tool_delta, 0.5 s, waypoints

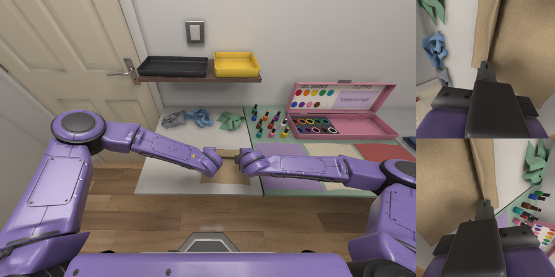R 157 559 354, 3 78 62, 3 -62 78, 2. L 7 561 360, 3 78 62, -4 62 -78, 2. Base. Head 0 50. Camera 589, 0 77 64, 100 0 0

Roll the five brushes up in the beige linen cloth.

R500495503493500500498 L500505503507500500499 B500500500
